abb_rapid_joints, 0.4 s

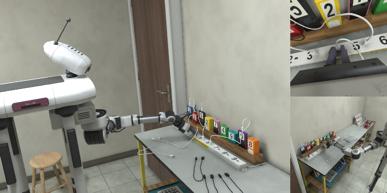R joints -68 77 90 84 -59 -42 -24, 928 248 55, 76 1 -65, 0 -100 0, 16. Torso joints 612. Base. Camera 29 -1390 822, 32 91 -26, 93 -35 -10
MoveAbsJ [-68.0,77.3,89.7,83.8,-58.8,-42.3,-24.4], vmax, fine, tool0;
g_MoveTo 15.8;
Set_torso [611.8];
Set_base [0.0,0.0,0.0];

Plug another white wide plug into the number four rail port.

MoveAbsJ [-67.4,76.9,89.9,82.8,-59.4,-42.8,-23.8], vmax, fine, tool0;
g_MoveTo 0.4;
Set_torso [610.9];
Set_base [0.2,0.1,0.0];
